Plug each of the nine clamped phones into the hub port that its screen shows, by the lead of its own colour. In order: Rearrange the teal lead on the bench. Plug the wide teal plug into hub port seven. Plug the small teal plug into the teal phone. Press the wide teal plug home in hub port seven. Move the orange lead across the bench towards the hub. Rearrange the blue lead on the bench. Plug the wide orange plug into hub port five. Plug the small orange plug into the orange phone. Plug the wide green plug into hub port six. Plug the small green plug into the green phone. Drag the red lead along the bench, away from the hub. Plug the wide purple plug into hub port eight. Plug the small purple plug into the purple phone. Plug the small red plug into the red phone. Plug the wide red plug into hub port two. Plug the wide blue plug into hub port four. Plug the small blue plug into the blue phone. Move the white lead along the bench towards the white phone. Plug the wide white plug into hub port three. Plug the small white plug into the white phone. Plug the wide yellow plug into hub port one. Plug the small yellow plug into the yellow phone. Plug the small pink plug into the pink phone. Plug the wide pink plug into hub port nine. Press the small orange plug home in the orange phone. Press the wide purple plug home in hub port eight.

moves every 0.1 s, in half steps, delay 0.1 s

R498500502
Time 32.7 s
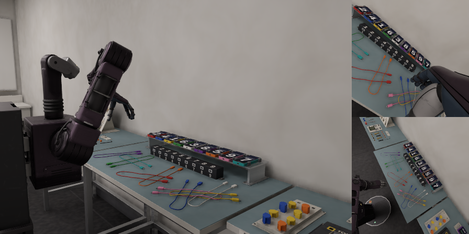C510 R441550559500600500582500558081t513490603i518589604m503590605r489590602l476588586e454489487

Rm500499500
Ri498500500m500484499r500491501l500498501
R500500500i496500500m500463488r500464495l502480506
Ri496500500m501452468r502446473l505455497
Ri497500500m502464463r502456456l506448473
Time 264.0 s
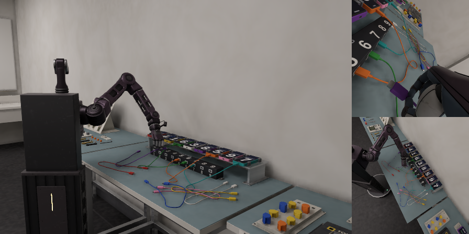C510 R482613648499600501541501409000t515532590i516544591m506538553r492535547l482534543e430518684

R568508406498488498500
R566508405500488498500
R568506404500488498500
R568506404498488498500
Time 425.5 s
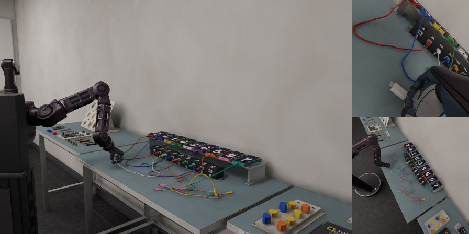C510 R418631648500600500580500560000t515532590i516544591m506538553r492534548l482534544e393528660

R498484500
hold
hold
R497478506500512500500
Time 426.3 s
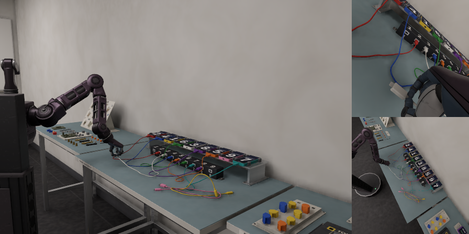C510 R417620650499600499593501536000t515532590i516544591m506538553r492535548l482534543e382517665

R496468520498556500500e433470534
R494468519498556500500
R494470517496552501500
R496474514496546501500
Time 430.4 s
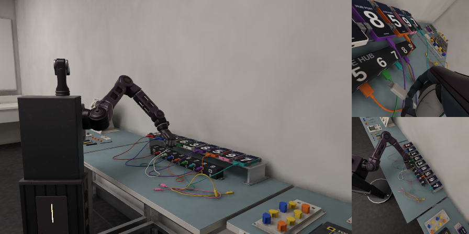C510 R494610648495600497569501428000t515532590i516544591m506538553r492535548l482534543e426524668

R543514548496528500500
R543516542498514500500
R536514533
R527510524502502500500
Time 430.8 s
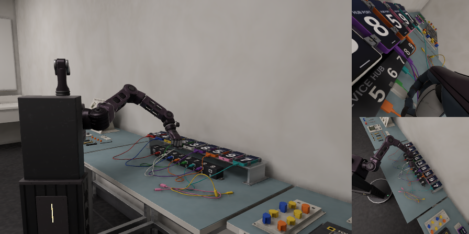C510 R503614658494600495559499419000t515532590i516544591m506538553r492535548l482534543e433536671

R518506514
R513504510
hold
hold
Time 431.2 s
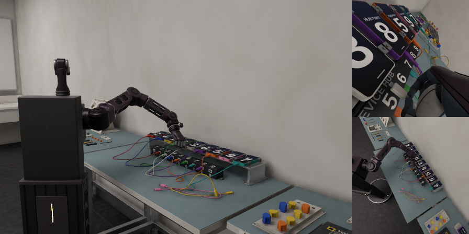C510 R507615661494600496558500419000t515532590i516544591m506538553r492535548l482534543e436538670

hold
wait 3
R496498498
hold
R498498498
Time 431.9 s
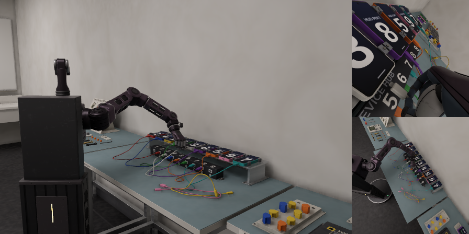C510 R507615661494600496558500419000t515532590i516544591m506538553r492535548l482534543e436538670

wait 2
R498498500
R500496502
R501496504500502500500
R503498504
hold
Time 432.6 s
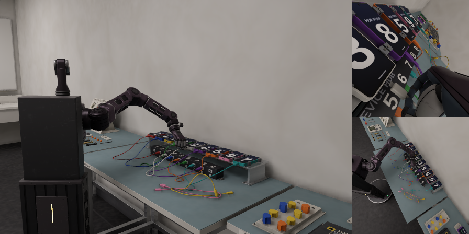C510 R507615661494600496558500418000t515532590i516544591m506538553r492535548l482534543e436539670

R502498502
R502498502
R504498502
R503498504
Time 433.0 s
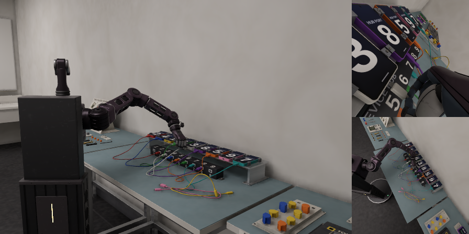C510 R508615662494600496558500418000t515532590i516544591m506538553r492535548l482534543e437539670

R503498504
R505498507
R507500507
R509500509
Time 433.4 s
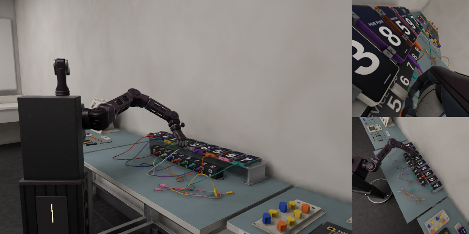C510 R509614663494600496557500418000t514532590i516544592m506538553r492535548l482534543e438540670

R511500511
R510500513
R510500515
R512500518
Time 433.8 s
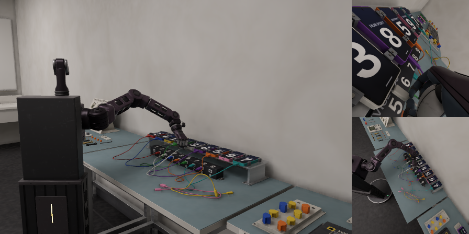C510 R510615663494600496557500418000t512532590i516544592m506538553r492535548l482534543e439541669

R512500520
hold
hold
hold
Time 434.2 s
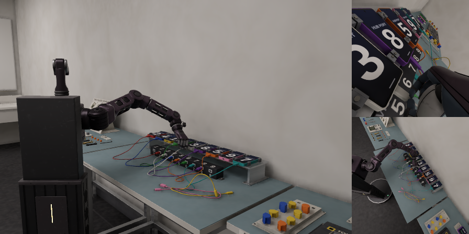C510 R510615664494600496557500418000t511532590i516544592m506538553r492535548l482534543e440542669

hold
R500500504t505513493i503487491r500501500
R494500497t504505497i501495495m500499504r500500503l500500502
R493498495t503496500i500506499m500498507r500501504l500499503
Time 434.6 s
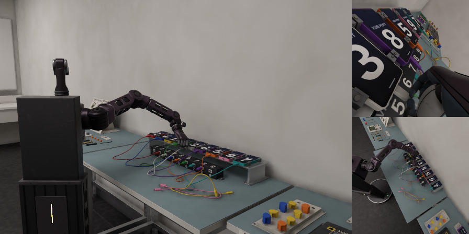C510 R510615664494600496557500418000t512532590i516544592m506538553r492535548l482534543e439541670

R493494493t502493501i499510500m500499505r500499506l500499506
R489476476500504500500t502492501i499510500
R480458451500512498500m500500504r500500502
R468468417498520498500t500498500i499502500r500500502
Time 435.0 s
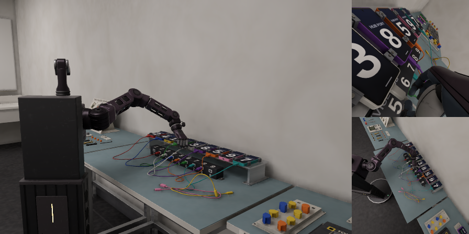C510 R509612661494600496556500417007t515525591i515554592m506536559r492534554l482533549e437536669

R459488392498526498500
R456504380500528498500i500499500
R456508380500530496500
R456512380498530498500
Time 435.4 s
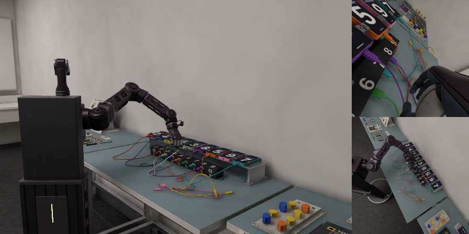C510 R501610638496600498539500408008t515524590i514555592m506536562r492534555l482533550e436529667

R456514382498530498500
R456514380498530498500
R456514380500528498500
R456516380500528498500
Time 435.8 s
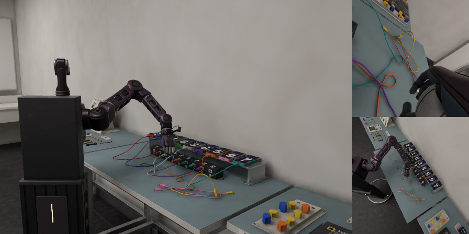C510 R492613613497600498518499402008t515524590i515555592m506536562r492534556l482533550e444526661

R456518382500528498500
R456518382498530498500
R456518382498530498500
R459518390500528498500
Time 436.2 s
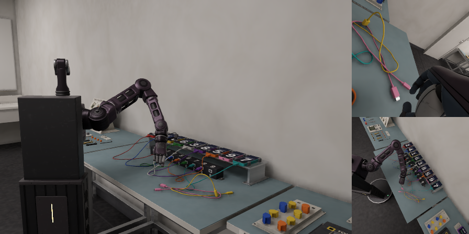C510 R483617587498600499496499400008t515524590i515555592m506536562r492534556l482533550e459525647

R462518399500524498500
R468514415500520498500
R474510436498516498500
R484506466
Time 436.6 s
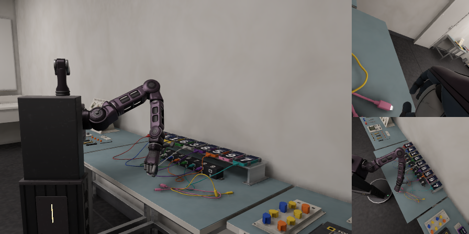C510 R476620567500600501479500402008t515524590i515555592m506536562r492534556l482533550e470526631

R493500489
R498498500500500500500
hold
hold
